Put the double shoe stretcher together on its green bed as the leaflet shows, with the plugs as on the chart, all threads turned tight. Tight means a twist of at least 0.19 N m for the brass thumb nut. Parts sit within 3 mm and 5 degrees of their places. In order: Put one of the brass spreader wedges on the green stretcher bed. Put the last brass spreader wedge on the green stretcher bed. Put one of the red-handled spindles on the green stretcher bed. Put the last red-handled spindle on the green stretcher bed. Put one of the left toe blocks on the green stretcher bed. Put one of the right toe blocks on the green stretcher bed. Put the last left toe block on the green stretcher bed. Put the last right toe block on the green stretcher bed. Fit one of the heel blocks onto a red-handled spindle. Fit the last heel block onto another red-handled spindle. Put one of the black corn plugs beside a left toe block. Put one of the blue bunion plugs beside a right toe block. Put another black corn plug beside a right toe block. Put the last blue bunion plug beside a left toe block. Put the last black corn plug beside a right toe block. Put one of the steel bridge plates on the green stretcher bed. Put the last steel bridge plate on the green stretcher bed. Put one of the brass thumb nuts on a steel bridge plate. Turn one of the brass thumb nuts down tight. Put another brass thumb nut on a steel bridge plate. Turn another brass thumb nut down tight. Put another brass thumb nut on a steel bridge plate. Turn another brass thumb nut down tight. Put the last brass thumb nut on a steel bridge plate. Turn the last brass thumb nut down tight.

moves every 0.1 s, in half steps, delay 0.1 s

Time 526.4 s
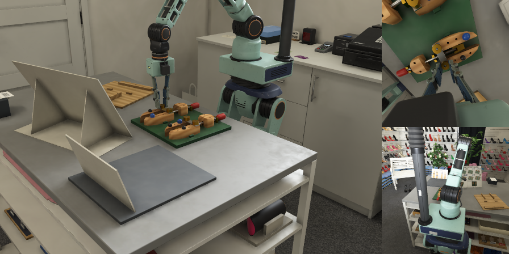C524 R470640637500600500409500457023e513510685

R499500497502604501500
R499500497502604501500
R499502497502602501500
R499502497502604501500
R499502497502606501500
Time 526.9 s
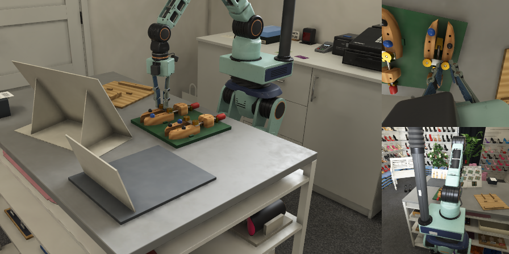C524 R470639637500600500414500552023e519509678

R499502497502604501500
R498502499502602501500
R498502499502602501500
R498502499503604502500
R498502499503604502500
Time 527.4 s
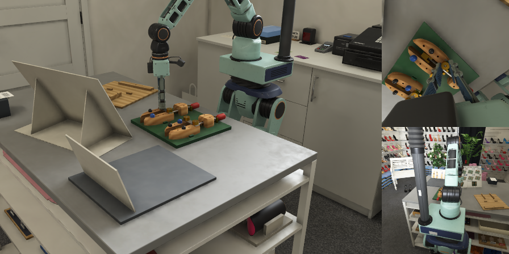C524 R470639637501600500486500599023e525510672

R498502499503604502500
R498502499502604501500
R497502501503604499500
R499502502503602499500e527516465
R499502502503604499500
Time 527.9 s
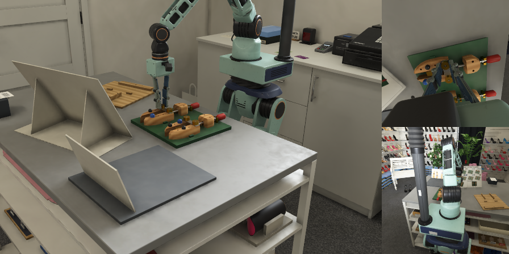C524 R470639636500600500581500559023e531512664

R500502500504604501500
R500502500504602501500
R502502501503602499500
R502502501503604499500
R502502501503602499500
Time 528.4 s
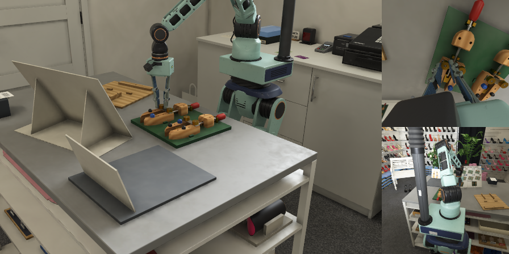C524 R470639636500600500594500466023e538516656

R502502501503604499500
R502502501503600499500
R502502501503570499500
R503502499503528499510
hold
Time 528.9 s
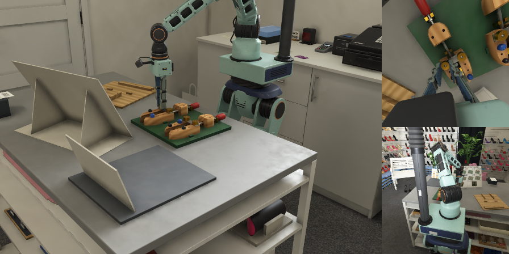C524 R470639636500600500541500409023e543521650

R503502499
hold
R500500500500496500500
R500502500500464500500
R499502502500424500500
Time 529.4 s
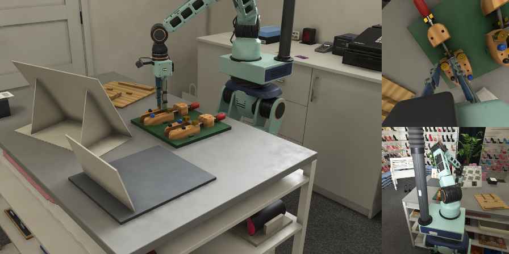C524 R470639636500600501542500409033e543522650

R501502503498402499500
R502502501498396499500
R500502500498396499500
R500502500500396500500
R499502497497396501500
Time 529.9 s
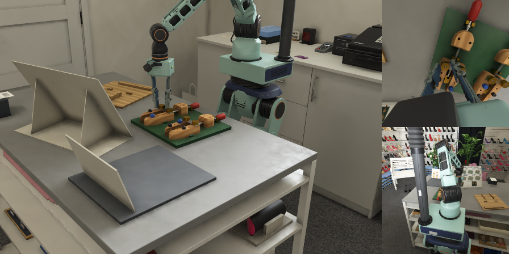C524 R470640637500600501598500482033e537517656

R502500501498396499500
R499500504498394499500
R499500502498398499500
R498500499497396501500
R498498499497398501500
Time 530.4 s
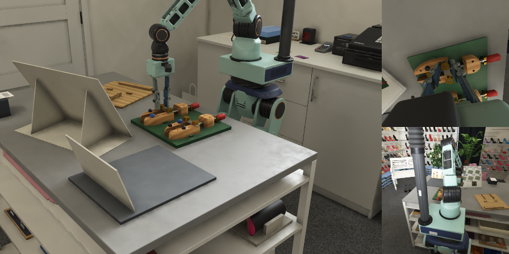C524 R470640636500600501569500572033e531512664

R499498502500398500500
R500500500500396500500
R500500500498398499500
R502500501498400499500
R500500500500432500500
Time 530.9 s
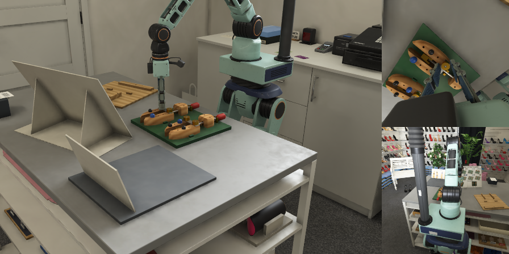C524 R470640636500600500489500599033e525510671

R500500500500472500500
hold
hold
R500500500500458500500
R500500500500414500500
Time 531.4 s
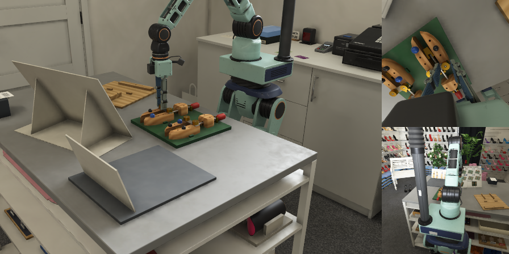C524 R470640637500600500458500591033e523510673

R497500501500398500500
R497500501498398499500
R500500500499396497500
R500500500500398500500
R500500500500396500500
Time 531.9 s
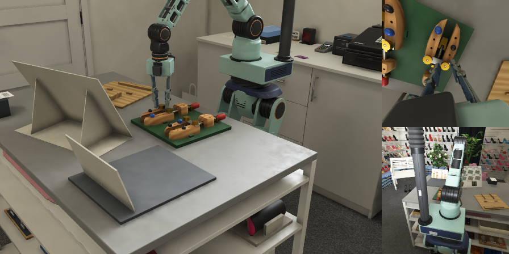C524 R470640637500600500403500524033e518510680

R500500500498402499500e484502518
R500500500498438499500
hold
hold
hold
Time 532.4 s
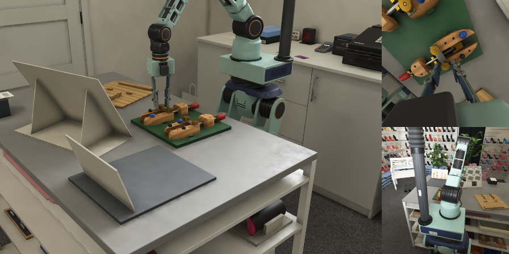C524 R470640636500600500409500459033e514510684

R500500500500500500480
hold
hold
hold
hold
hold
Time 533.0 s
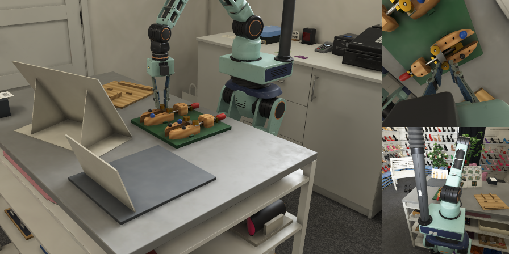C524 R470640637500600500409500459023e514510684

R500500500500526500500
R500500500502568501500
R500500500502598501500
R500500500502608501500
R500500500502610501500
